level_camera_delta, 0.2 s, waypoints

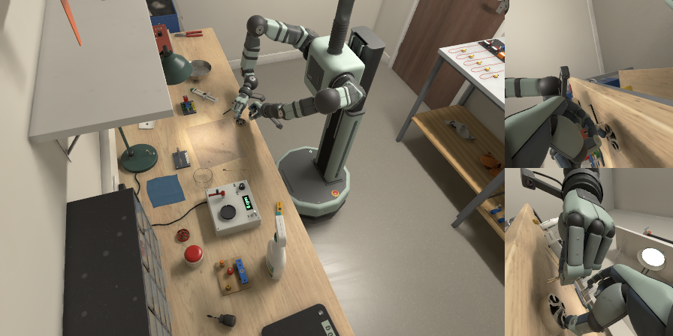R -51 1067 1144, -34 70 -62, -17 -70 -70, 40, tips 13 3 104, 13 76 106, 5 37 63, -8 34 56. L 3 1073 1155, -75 66 0, 1 1 -100, 0, tips 15 -32 90, 16 -44 92, 5 -37 55, -9 -35 48. Base. Camera 1115, 2 79 62, 100 -2 0

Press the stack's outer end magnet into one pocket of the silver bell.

R500501500500500500503t501497500i499500499m500500501r500500500 L495506505500504506501t500496498i501504498m500500500r500500500
